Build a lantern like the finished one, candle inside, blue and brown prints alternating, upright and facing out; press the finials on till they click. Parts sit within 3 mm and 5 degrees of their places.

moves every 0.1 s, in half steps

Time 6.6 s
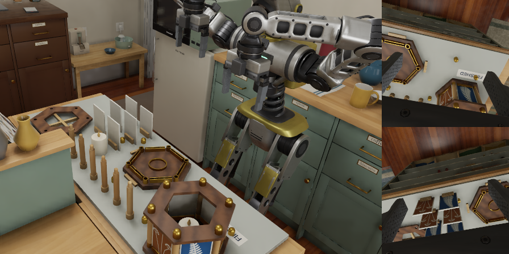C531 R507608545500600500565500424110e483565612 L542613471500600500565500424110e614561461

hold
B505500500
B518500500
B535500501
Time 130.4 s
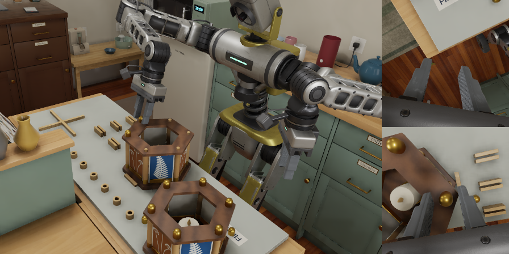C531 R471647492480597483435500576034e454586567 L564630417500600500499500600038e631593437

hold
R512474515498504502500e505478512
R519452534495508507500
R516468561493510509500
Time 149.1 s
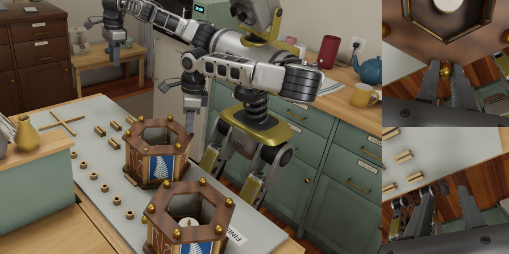C531 R440630561500600500449500586034e461597626 L509645480500600500499500600017e567583437

L500514498
L500516500
L500510500
hold
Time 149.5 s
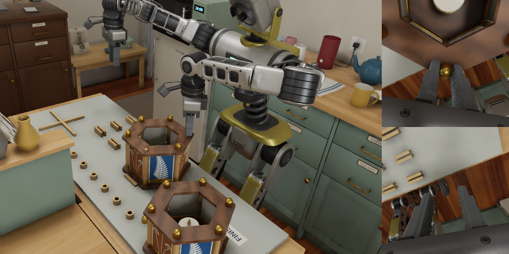C531 R440630561500600500449500586034e461597626 L509648480500600500499500600017e566584437

hold
hold
hold
L500500500500500502517
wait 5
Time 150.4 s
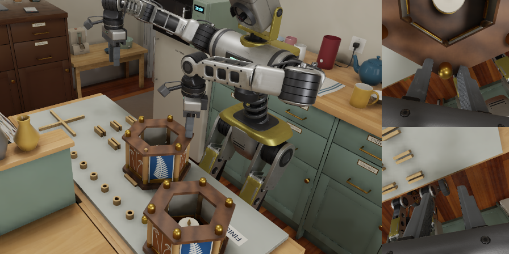C531 R440630561500600500449500586034e461597626 L509648480500600500499500600034e567584437

L493470495499510494500
L484440483499522490497
L470434459498534484500
L459450434496542480500
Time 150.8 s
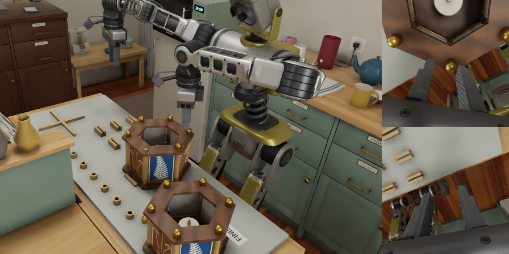C531 R440630561500600500449500586034e461597626 L506638475506600499513500599031e564581439

L452486416496540482500
L451518406494536484500
L452536402495534486500
L450538402493534487497
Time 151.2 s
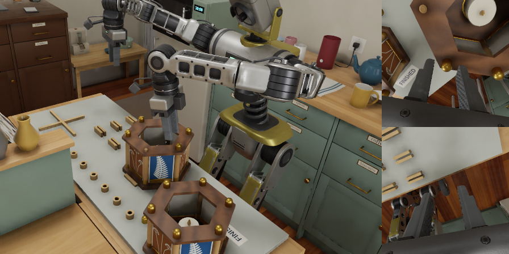C531 R440630561500600500449500586034e461597626 L496639456518598493539499592031e556585442

L450542402491534487497
L452546404491534489500
L459558410489534489500
L466572415487536489500
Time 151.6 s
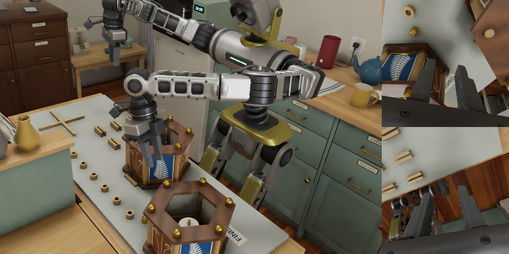C531 R440630561500600500449500586034e461597626 L486648437524596483560499580028e545593448

L473588428487536489500
L482596441487534491497
L490590455489530493497
L493574467491524495500
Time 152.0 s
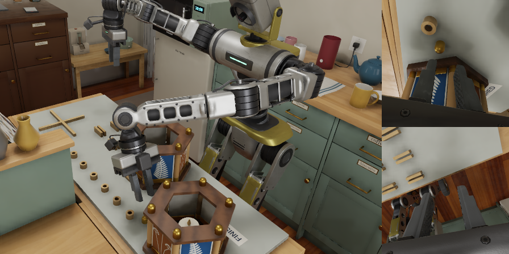C531 R440630561500600500449500586034e461597626 L482667424525592470578499563025e538605453

L496544482494514497500
L497516494
hold
hold
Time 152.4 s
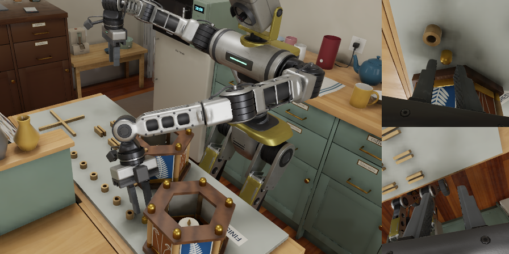C531 R440630561500600500449500586034e461597626 L482672421525591466581500558025e537608455

L505518493
L509532487
L511534487
L507524491
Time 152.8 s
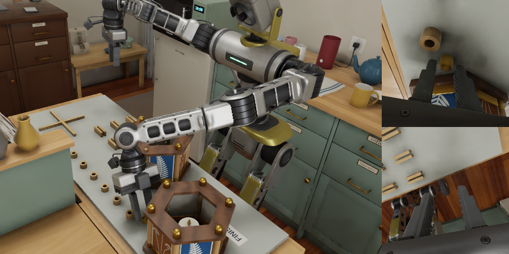C531 R440630561500600500449500586034e461597626 L483677419525591466581500558025e538611454

L504514496
hold
hold
L500500500500500502483
